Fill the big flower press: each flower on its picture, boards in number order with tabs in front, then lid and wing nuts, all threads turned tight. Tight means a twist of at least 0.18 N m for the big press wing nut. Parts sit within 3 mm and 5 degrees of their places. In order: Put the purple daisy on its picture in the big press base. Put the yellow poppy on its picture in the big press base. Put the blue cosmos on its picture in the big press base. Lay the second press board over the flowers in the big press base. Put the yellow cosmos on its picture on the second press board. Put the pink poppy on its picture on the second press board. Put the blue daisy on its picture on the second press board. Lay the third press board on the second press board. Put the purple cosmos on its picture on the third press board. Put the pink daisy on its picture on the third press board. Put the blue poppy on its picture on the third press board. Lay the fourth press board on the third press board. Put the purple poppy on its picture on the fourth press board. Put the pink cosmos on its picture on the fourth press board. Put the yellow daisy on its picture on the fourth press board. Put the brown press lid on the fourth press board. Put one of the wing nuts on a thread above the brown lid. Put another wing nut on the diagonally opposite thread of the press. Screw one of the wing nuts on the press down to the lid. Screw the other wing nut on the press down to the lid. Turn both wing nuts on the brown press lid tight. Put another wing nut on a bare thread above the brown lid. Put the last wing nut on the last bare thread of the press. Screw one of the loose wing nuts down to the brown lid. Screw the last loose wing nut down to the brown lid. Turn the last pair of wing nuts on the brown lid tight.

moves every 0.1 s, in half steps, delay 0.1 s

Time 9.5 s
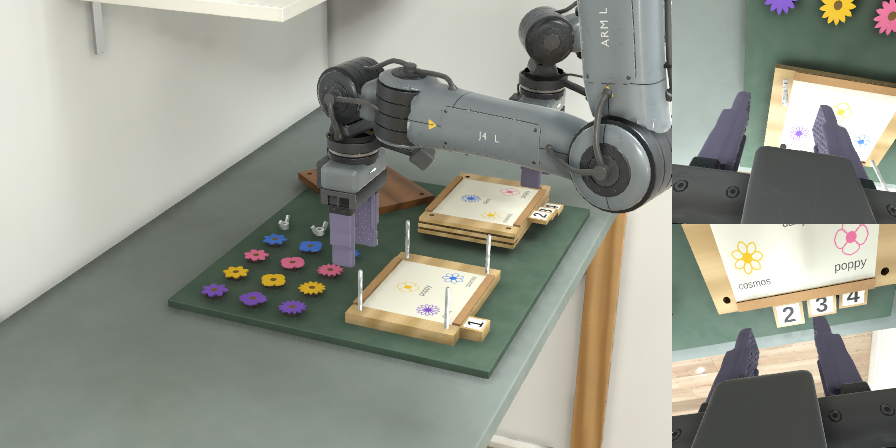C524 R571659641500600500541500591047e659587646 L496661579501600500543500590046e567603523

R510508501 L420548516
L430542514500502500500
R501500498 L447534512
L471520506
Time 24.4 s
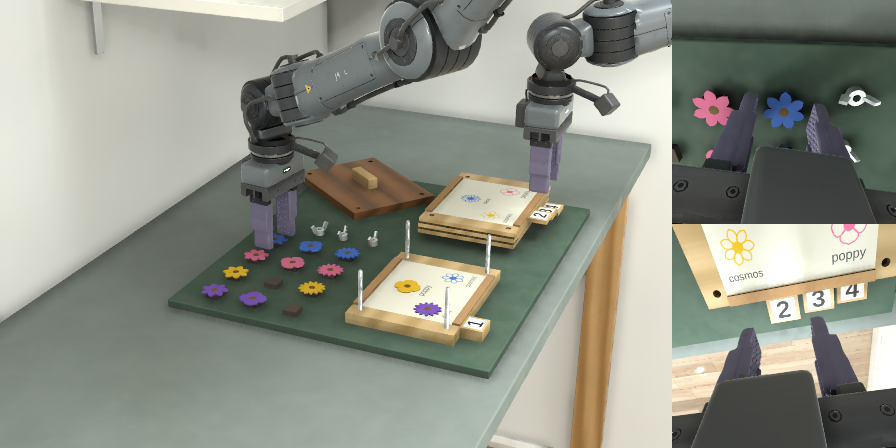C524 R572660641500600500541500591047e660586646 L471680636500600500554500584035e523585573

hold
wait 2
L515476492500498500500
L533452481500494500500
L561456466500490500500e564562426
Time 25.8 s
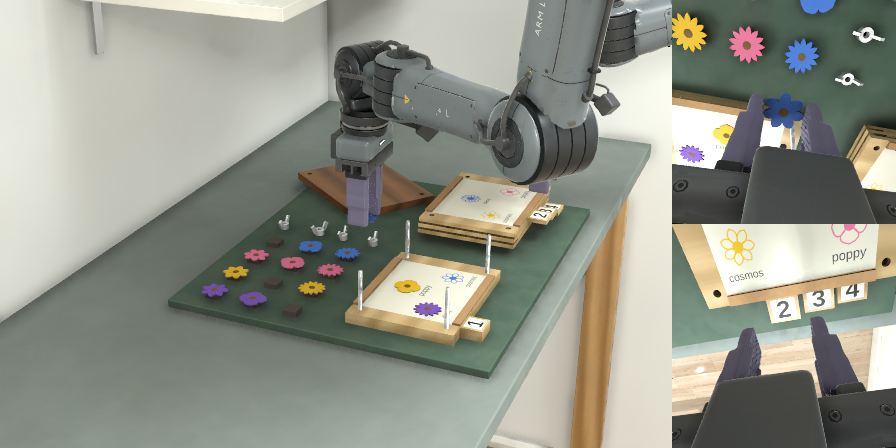C524 R572660641500600500541500591047e660586646 L509662615500600500537500593035e554604533

L587502451500488500500
L582512454498488499500
L572518459500490497500
L552516471
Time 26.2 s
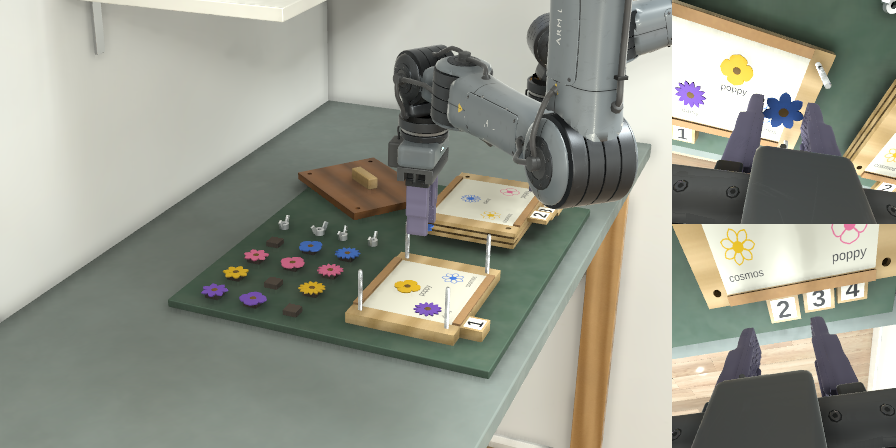C524 R572660641500600500541500591047e660586646 L526662605499600500529500596035e558604521

L534512482500498500500
L518508492
L510504495
L505502497
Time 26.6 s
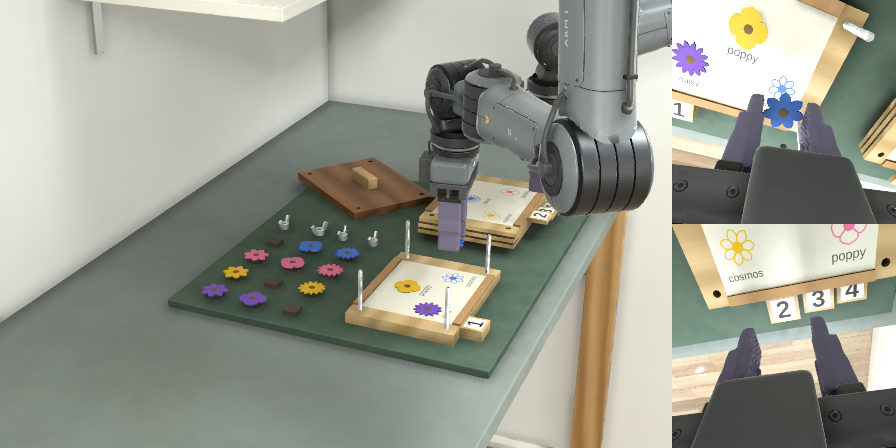C524 R572660641500600500541500591047e660586646 L535665601500600500527500596035e560603514

hold
hold
hold
R500528500 L500526500
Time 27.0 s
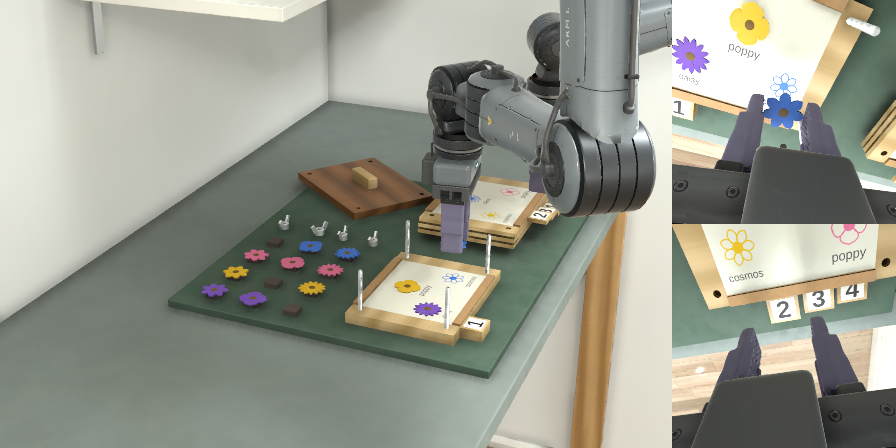C524 R572660641500600500541500591047e660586646 L535665600500600500527500596035e561603514

R501556498 L500552500
R501562498 L500554500
R500552500 L500546500
R500532500 L500530500
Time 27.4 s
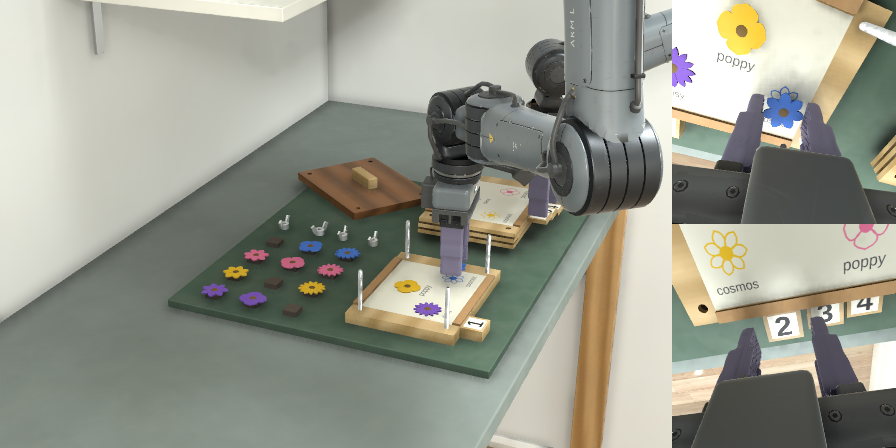C524 R572671641500600500541500591047e658587646 L535675600500600500527500596035e563603516

R501514498 L500512500
hold
L500500500
R500500500498500499478 L500500500500500500509
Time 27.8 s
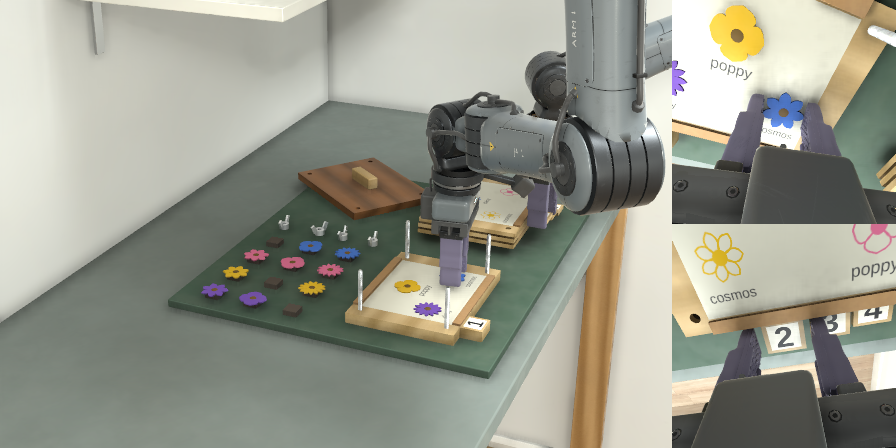C524 R572674641500600500541500591047e657588645 L535678600500600500527500596035e563603517

hold
hold
hold
hold
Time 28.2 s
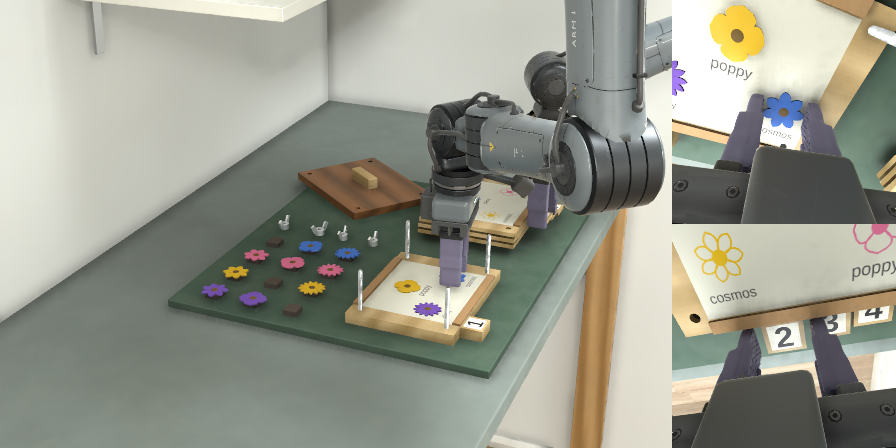C524 R572674641501600500541500591034e657588644 L535678600500600500527500596044e563603517

hold
hold
hold
R495472488 L479480497
R486448470 L456462493
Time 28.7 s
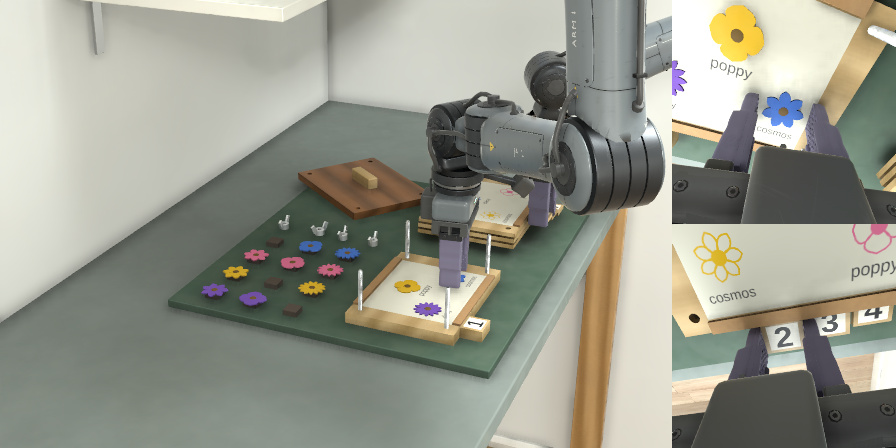C524 R572672640501600500541500591033e657588645 L534676600500600500527500596044e563603517

R472446447 L428470488500502500500
R465458427 L410486488500504500500
R461468416 L400494485500504500500
R462478412499500502500 L398496483500504500500
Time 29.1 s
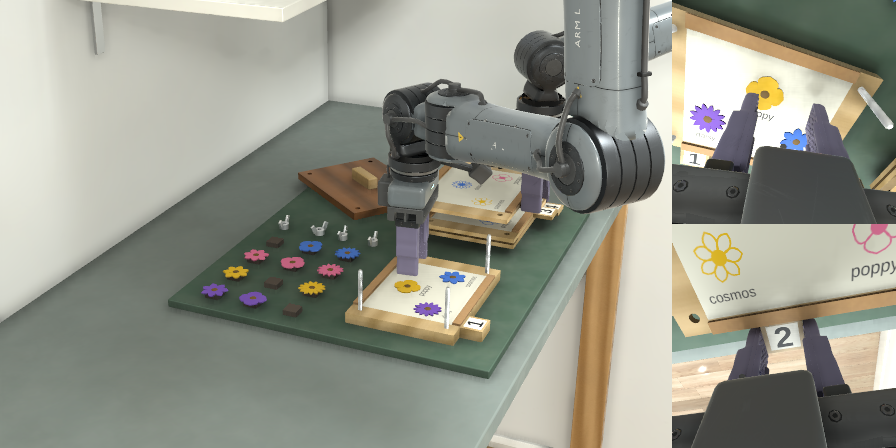C524 R566663628501600500541500591033e651591656 L518672598500600500529500596044e564603519

R462488409 L398496483500504500500
R459494409 L400496485499504502500
R458498408 L400496485499504502500
R458500408 L400496485
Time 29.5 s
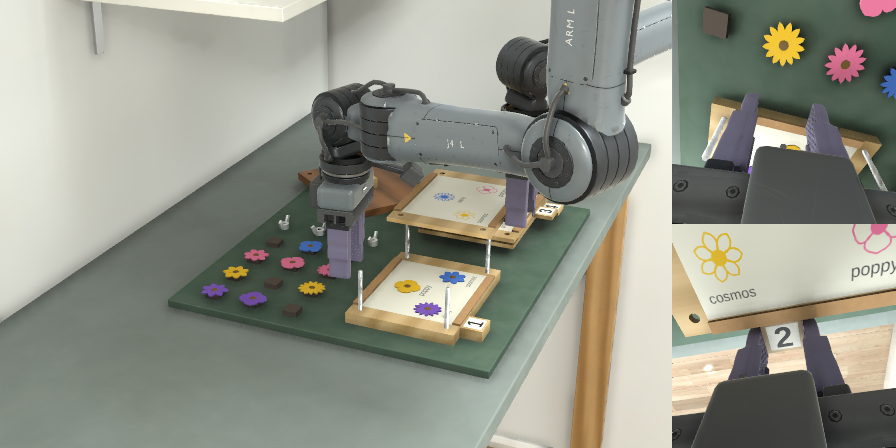C524 R558661608500600500541500591033e633598661 L495671594500600500532500595044e559604529

R459498409 L400496485500504500500
R461498411 L400496485
R463500418 L401496483500504500500
R468500427 L402496484
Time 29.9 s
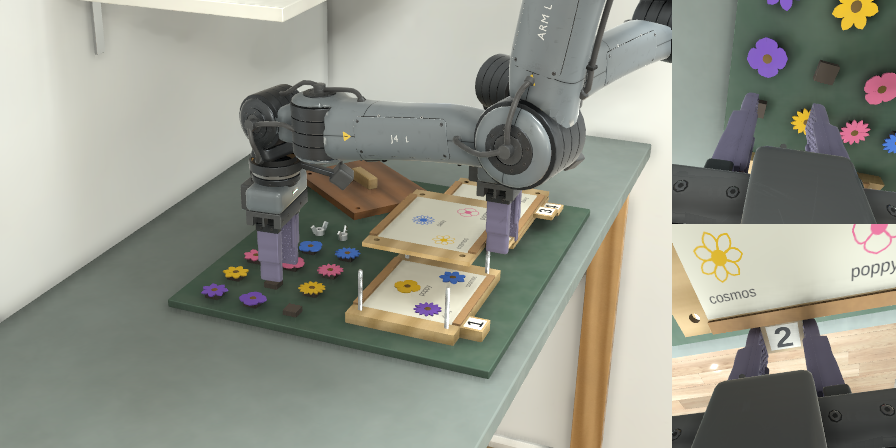C524 R548661586500600500541500591033e612604649 L470670590501600500535500594044e544603539

R476502448 L407496485500504503500
R485504468 L415496488
R495506485 L440498490
R497504492 L463498494500500500500
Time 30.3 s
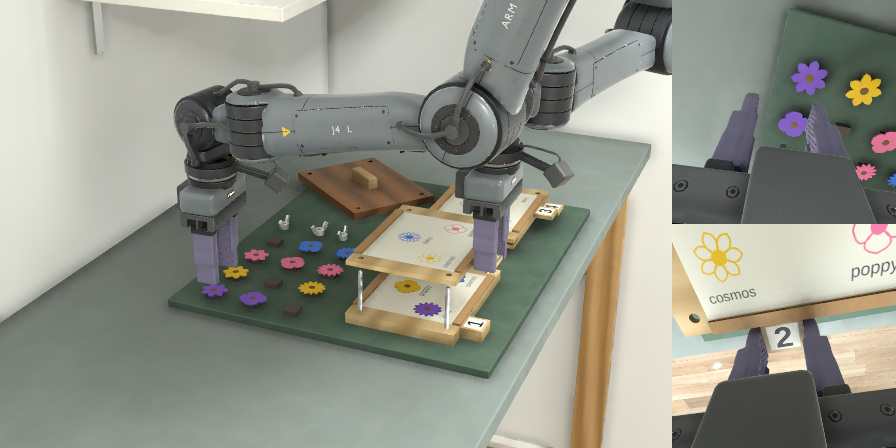C524 R544662578500600499541500591033e607604643 L453670588500600500536500593044e533600543

L481500497
L489500498
R499500502502500501500 L496500499
L497500500
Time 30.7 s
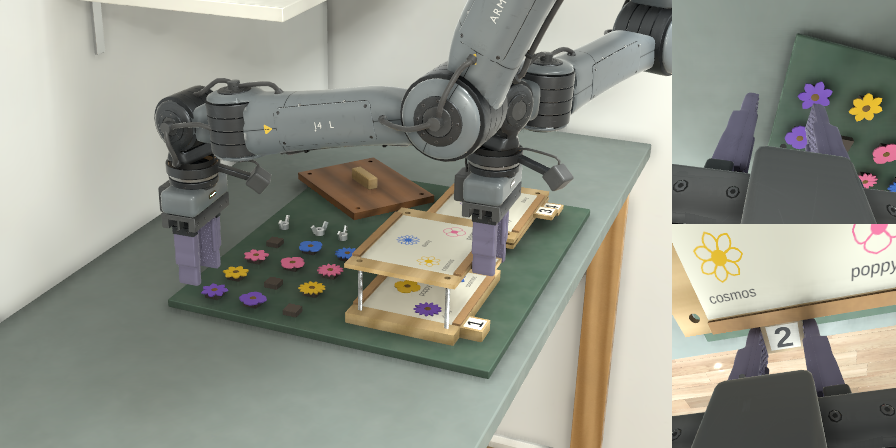C524 R544662577500600500541500591033e607604642 L449670587500600500537500593044e528598545

hold
L500500500
R502500501
R503504500
R501506498
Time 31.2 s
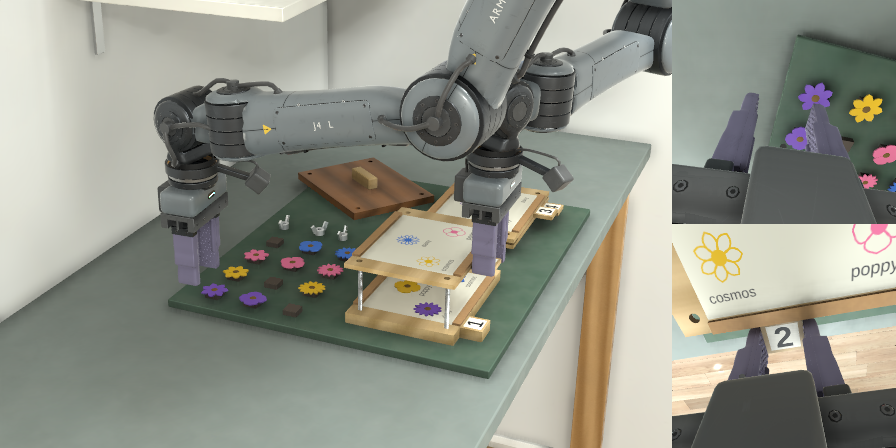C524 R544662577500600500541500591033e606604642 L449670587500600500537500593044e528598545

R500508500
R499510502
R500512500
R500510500
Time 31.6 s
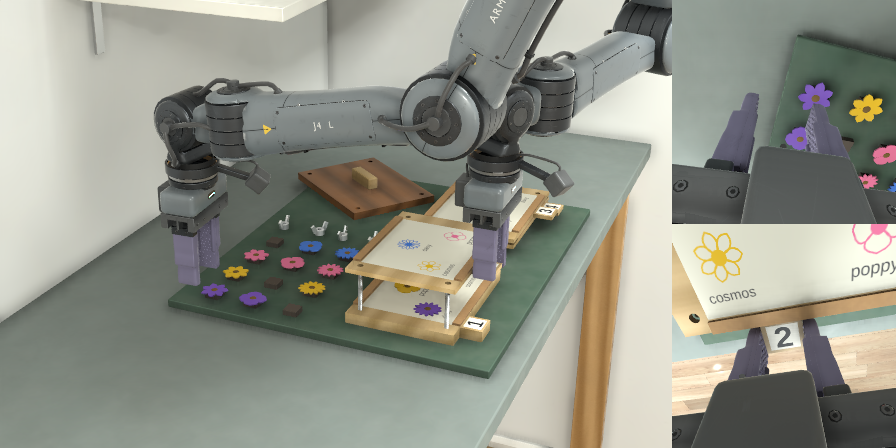C524 R544665577500600500541500591033e607604642 L449670587500600500537500593044e528598545

hold
hold
R500500500
hold
R500504500
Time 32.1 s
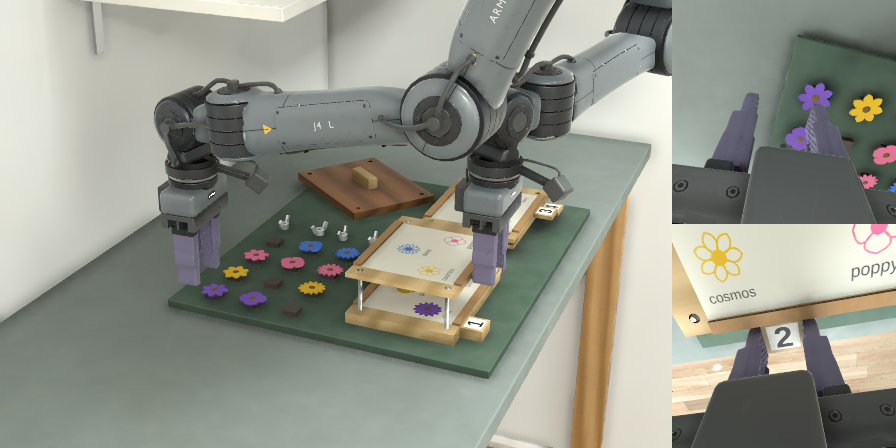C524 R544666577500600500541500591033e607604642 L449670587500600500537500593044e528598545

R500520500
R500538500
R500546500
R498544499
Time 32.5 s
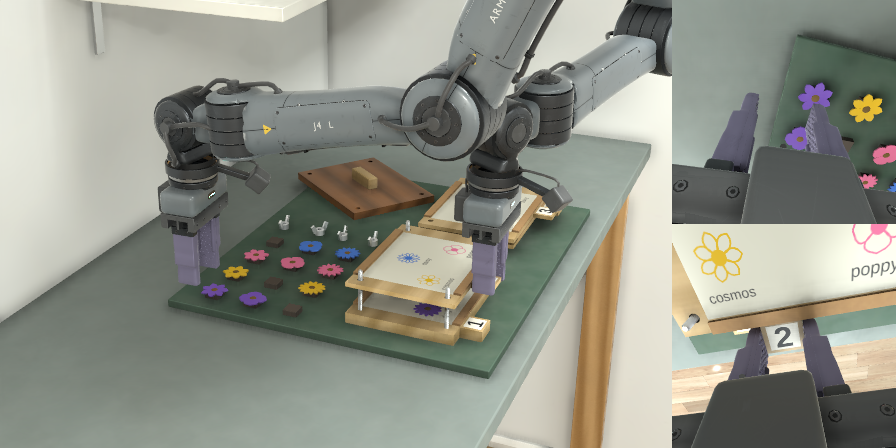C524 R544670577500600500541500591033e607604641 L449670587500600500537500593044e528598545

R498530499
R500514500500500500511
hold
hold
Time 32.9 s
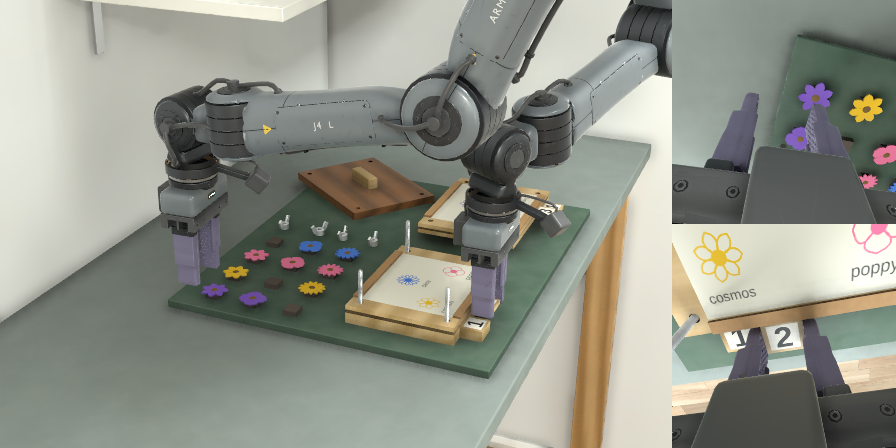C524 R544677577500600500541500591033e607604639 L449670587500600500537500593044e528598545

hold
R499500502
hold
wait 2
R502470504
